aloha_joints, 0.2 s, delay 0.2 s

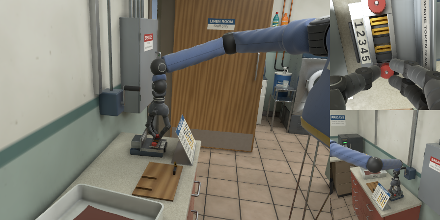R joints 74 70 -92 93 -74 -7 132, 681 -611 84, 1 0 -100, 94 -34 0, 13, tips 0 -18 176, 15 16 177, -15 17 178. Torso joints 907. Camera 676 745 650, -2 -95 -30, -100 1 3
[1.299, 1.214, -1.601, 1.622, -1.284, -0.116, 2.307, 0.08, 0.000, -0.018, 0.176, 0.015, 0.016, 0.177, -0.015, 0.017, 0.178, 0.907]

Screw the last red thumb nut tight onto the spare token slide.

[1.263, 1.212, -1.552, 1.618, -1.299, -0.126, 2.834, 0.00, 0.000, -0.008, 0.172, 0.015, 0.010, 0.175, -0.015, 0.007, 0.174, 0.907]
